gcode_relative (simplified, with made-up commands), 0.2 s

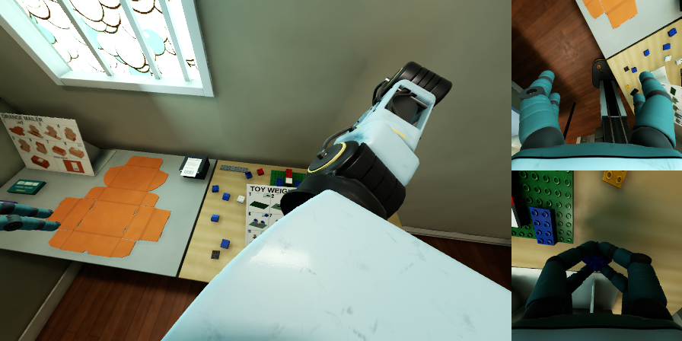R 111 -585 861, -1 0 -100, -78 -63 0, 1, tips 20 -7 129, 19 10 130, -19 12 130, -19 -11 130. L 458 152 1266, 0 0 -100, 0 -100 0, 112, tips 19 66 131, 19 -66 131, -19 -66 131, -19 66 131. Base. Head -52 54. Camera 97 -59 1563, 36 -46 -81, -79 -62 0

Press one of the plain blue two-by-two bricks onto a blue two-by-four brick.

T1 G91 G1 X35.0 Y20.1 Z-2.4 A0.3 B0.1 C15.1 S0.0
T1 M100 (thumb) 0.0 -0.7 0.9
T1 M100 (index) 1.0 -0.2 -0.1
T1 M100 (middle) 1.0 0.2 0.9
T1 M100 (ring) 1.0 0.2 -0.1
T2 G91 G1 X0.4 Y-0.1 Z-0.1
